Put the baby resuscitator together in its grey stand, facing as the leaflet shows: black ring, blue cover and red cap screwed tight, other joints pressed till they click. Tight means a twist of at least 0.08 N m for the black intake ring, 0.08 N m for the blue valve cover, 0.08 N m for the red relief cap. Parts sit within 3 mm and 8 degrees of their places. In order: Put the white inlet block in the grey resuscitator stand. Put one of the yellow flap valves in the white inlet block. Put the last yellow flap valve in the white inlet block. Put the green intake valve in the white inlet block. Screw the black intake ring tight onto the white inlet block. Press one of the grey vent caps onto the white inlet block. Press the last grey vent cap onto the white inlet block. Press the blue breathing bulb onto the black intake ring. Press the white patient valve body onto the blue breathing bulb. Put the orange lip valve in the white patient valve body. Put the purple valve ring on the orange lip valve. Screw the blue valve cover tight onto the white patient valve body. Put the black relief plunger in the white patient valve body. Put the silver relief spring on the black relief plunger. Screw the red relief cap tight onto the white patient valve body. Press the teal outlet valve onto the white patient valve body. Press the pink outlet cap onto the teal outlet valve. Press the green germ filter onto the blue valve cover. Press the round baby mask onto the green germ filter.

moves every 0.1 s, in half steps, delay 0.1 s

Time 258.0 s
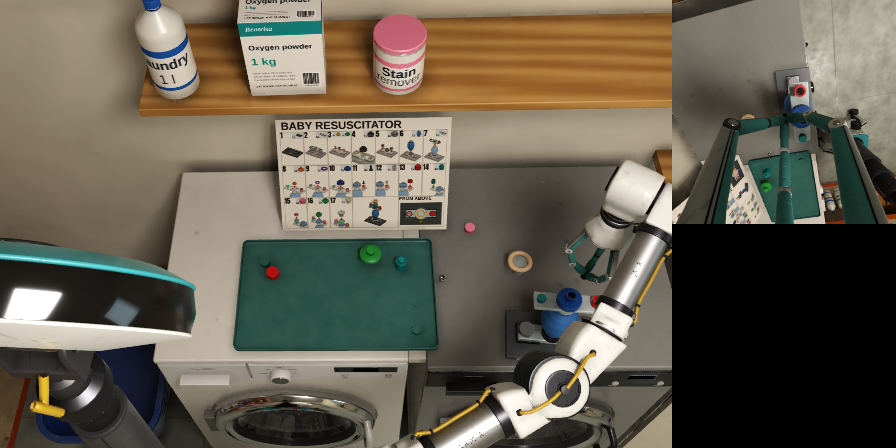C557 R616822426500600500431500428001t500496699i509505699m495504699e572778352

R524538466
R509536483
R498522494
R496508496
hold
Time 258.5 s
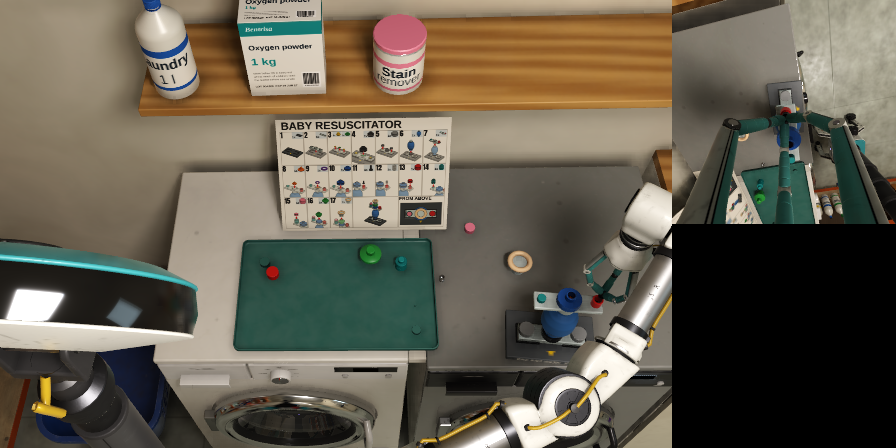C557 R623828419500600500431500427001t500496699i509505699m495504699e574781346

hold
hold
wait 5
R494504498
R492508499
R492510497t501505498m510496496
